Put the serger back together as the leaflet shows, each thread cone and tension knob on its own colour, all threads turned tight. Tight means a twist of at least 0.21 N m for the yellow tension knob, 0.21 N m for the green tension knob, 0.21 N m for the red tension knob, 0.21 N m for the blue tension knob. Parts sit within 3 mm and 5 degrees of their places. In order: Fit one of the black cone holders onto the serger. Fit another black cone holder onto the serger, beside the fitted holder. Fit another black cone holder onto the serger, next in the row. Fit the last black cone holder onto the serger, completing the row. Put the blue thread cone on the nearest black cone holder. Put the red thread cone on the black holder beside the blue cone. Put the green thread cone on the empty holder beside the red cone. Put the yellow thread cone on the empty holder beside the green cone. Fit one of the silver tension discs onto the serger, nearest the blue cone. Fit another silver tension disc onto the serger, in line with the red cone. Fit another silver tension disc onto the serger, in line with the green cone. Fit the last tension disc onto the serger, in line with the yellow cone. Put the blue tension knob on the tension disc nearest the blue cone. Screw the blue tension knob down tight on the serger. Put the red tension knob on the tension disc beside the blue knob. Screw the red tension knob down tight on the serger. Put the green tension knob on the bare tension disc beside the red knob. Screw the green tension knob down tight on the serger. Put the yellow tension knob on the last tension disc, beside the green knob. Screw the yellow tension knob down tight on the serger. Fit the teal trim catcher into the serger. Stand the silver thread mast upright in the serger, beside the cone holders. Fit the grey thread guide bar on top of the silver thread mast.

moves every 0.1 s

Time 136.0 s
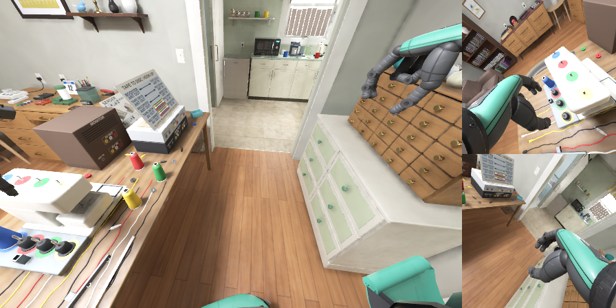C541 R573529325497599513474487596044t516517625i524576625m506576625r490540566l479539559e623531238 L354581306499600500600501493064t515493624i524414625m506414625r490460566l479461559e371548221 E485538

B549485512
B549486512
B548486512
B548486512
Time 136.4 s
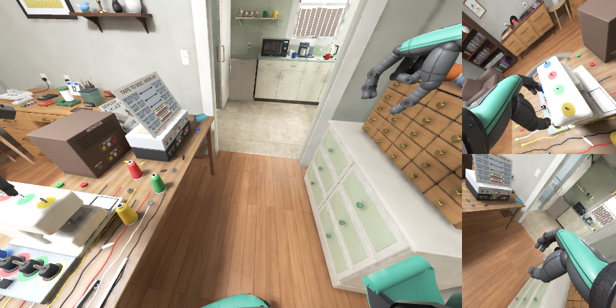C541 R573529325496599513474487596044t516517625i524576625m506576625r490540566l479539559e623531241 L354581306499600500600501493064t515493624i524414625m506414625r490460566l479461559e371548223 E485538

B546486512
B545486511
B544486511
B544487511
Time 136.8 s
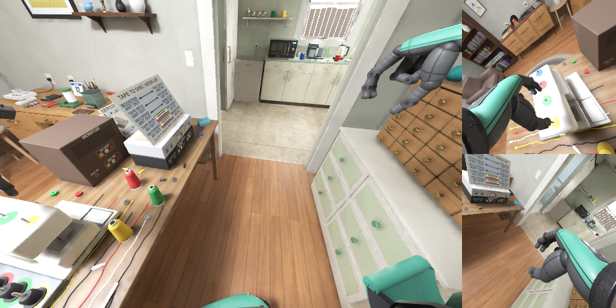C541 R573529325497599513474487596044t516517625i524576625m506576625r490540566l479539559e623531241 L354581306499600500600501493064t515493624i524414625m506414625r490460566l479461559e372548223 E485538

B542488511
B540488510
B539488510
B538489509
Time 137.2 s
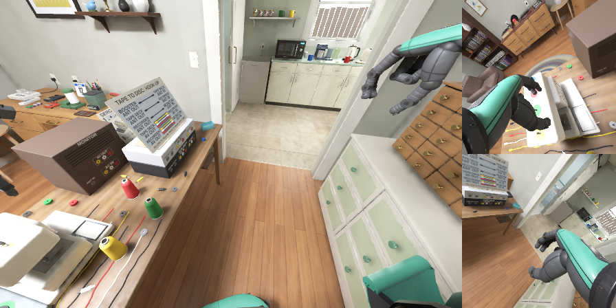C541 R573529325497599513474487596044t516517625i524576625m506576625r490540566l479539559e623531238 L354581306499600500600501493064t515493624i524414625m506414625r490460566l479461559e372548221 E485538

B536489509
B533490508
B532490508
B530491508
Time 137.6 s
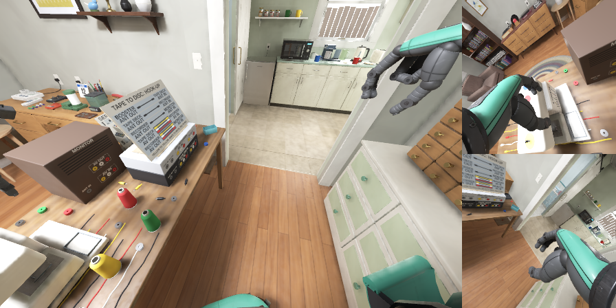C541 R573529325497599513474487596044t516517625i524576625m506576625r490540566l479539559e623531238 L354581306499600500600501493064t515493624i524414625m506414625r490460566l479461559e371548221 E485538

B528491507
B526492506
B524493506
B522494506
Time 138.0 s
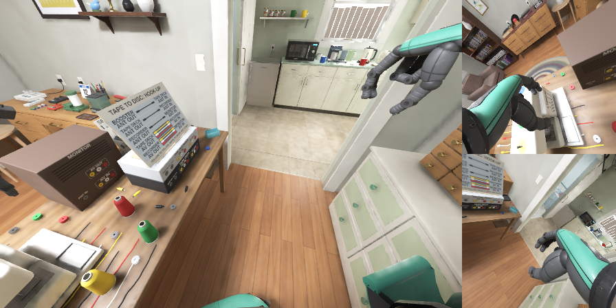C541 R573529325496599513474487596044t516517625i524576625m506576625r490540566l479539559e623531238 L354581306499600500600501493064t515493624i524414625m506414625r490460566l479461559e371548221 E485538

B520494505
B517494504
B515495504
B513496503
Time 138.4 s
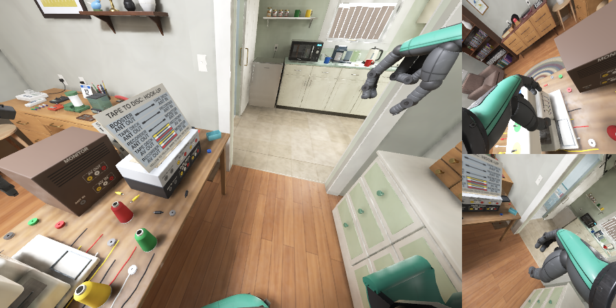C541 R573529325497599513474487596044t516517625i524576625m506576625r490540566l479539559e623531238 L354581306499600500600501493064t515493624i524414625m506414625r490460566l479461559e371548221 E485538

B511497503
B508498502
B506498501
hold
